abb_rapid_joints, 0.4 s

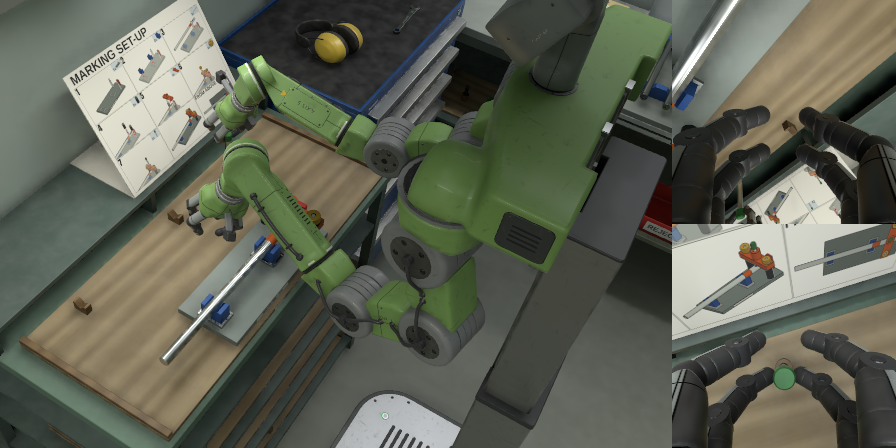R joints -7 24 29 54 140 96 -96, 720 -162 150, 46 -13 -88, -27 -96 0, 28, tips 18 -22 146, 18 22 146, -18 15 148, -18 -16 148. L joints -11 -18 64 74 139 118 13, 552 114 186, 40 -6 -92, 69 68 25, 23, tips 18 19 147, 18 -20 146, -18 -20 146, -18 19 146. Torso joints 821. Base. Camera -74 878 1315, 28 -60 -75, -86 -51 10
T_ROB_R: MoveAbsJ [-7.5,23.5,29.3,53.7,139.9,96.0,-96.3], vmax, fine, tool0;
T_ROB_R: g_MoveTo 27.8;
T_ROB_R: Set_thumb [18.4,-21.9,146.5];
T_ROB_R: Set_index [18.4,21.9,146.4];
T_ROB_R: Set_middle [-18.4,15.0,148.0];
T_ROB_R: Set_ring [-18.4,-15.5,147.9];
T_ROB_L: MoveAbsJ [-10.5,-18.5,64.2,74.3,139.2,118.4,12.6], vmax, fine, tool0;
T_ROB_L: g_MoveTo 23.0;
T_ROB_L: Set_thumb [18.0,19.4,146.9];
T_ROB_L: Set_index [18.4,-19.5,146.3];
T_ROB_L: Set_middle [-18.4,-19.6,146.4];
T_ROB_L: Set_ring [-18.4,19.2,146.5];
Set_torso [820.7];
Set_base [0.0,0.0,0.0];

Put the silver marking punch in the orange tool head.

T_ROB_R: MoveAbsJ [-10.4,9.0,46.1,66.2,130.8,116.4,-109.7], vmax, fine, tool0;
T_ROB_R: Set_thumb [18.8,-22.2,146.6];
T_ROB_R: Set_index [18.4,21.8,146.4];
T_ROB_R: Set_middle [-18.4,-0.1,142.4];
T_ROB_R: Set_ring [-18.4,1.1,141.2];
T_ROB_L: MoveAbsJ [-10.5,-18.6,64.3,74.4,139.2,118.4,12.6], vmax, fine, tool0;
T_ROB_L: g_MoveTo 22.9;
T_ROB_L: Set_thumb [18.0,20.1,146.9];
T_ROB_L: Set_index [18.4,-19.5,146.4];
T_ROB_L: Set_middle [-18.4,-19.3,146.3];
T_ROB_L: Set_ring [-18.4,19.5,146.1];
